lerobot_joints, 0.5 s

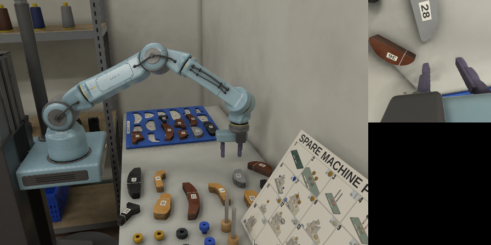R joints 5 58 -27 67 6 72 43, 677 -200 844, -1 0 -100, -99 12 1, 48. Torso joints 468. Base. Camera 351 -1164 1367, 13 92 -37, 99 -15 -3
{"j1.pos": 5.0, "j2.pos": 58.0, "j3.pos": -27.1, "j4.pos": 67.1, "j5.pos": 6.3, "j6.pos": 71.7, "j7.pos": 43.5, "grip.pos": 66, "t1.pos": 468.1, "forward.pos": 0.0, "left.pos": 0.0, "turn_left.pos": 0.0}

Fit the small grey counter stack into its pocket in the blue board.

{"j1.pos": 13.1, "j2.pos": 62.5, "j3.pos": -26.8, "j4.pos": 57.9, "j5.pos": 4.7, "j6.pos": 76.5, "j7.pos": 39.0, "grip.pos": 66, "t1.pos": 468.1, "forward.pos": 0.0, "left.pos": 0.0, "turn_left.pos": 0.0}
